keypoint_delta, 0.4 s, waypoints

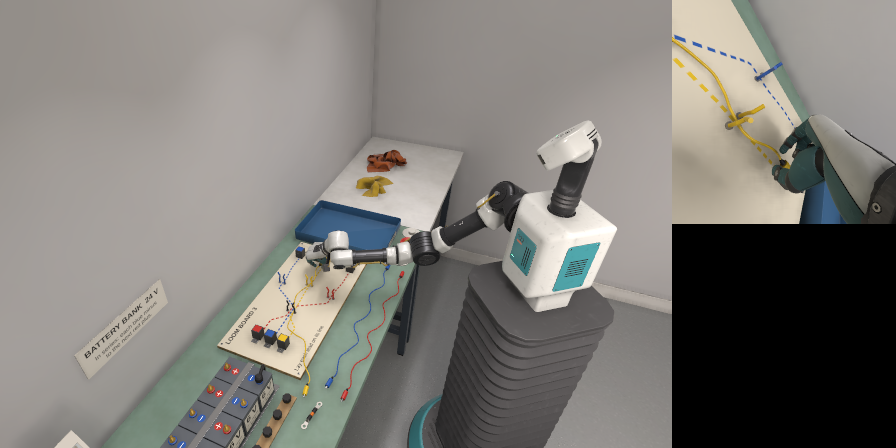R -81 1153 1312, 12 93 33, -95 1 32, 10, tips 15 29 124, 15 64 125, 6 43 73, -10 40 63, -22 40 57. Base. Camera 1200, -1 58 81, 100 1 0

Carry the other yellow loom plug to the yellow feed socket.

R501500501504500500495500502t500500501i499501500m500500500r500500503l500500502 B500500500
